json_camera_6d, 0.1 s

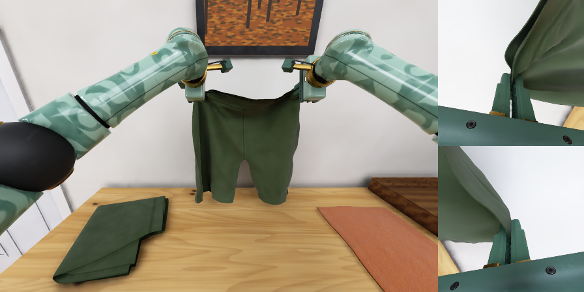R 252 -176 524, -1 3 100, 2 -100 3, 3. L -61 -175 521, 2 3 100, 0 100 -3, 4. Base. Head 0 20. Camera 1275, 0 -94 -35
{"right": {"position": [0.252, -0.176, 0.524], "rotation": [-1.000, -0.018, -0.012, 0.018, -0.999, 0.028], "gripper": 0.003}, "left": {"position": [-0.061, -0.175, 0.521], "rotation": [1.000, -0.004, -0.017, 0.003, 1.000, -0.029], "gripper": 0.004}, "base": [0.000, 0.000, 0.000], "head": [0.001, 0.351]}

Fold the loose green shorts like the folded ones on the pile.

{"right": {"position": [0.252, -0.151, 0.509], "rotation": [-1.000, -0.019, -0.012, 0.018, -0.997, 0.072], "gripper": 0.000}, "left": {"position": [-0.063, -0.150, 0.506], "rotation": [1.000, -0.004, -0.017, 0.003, 0.997, -0.074], "gripper": 0.000}, "base": [0.000, 0.000, 0.000], "head": [0.001, 0.354]}
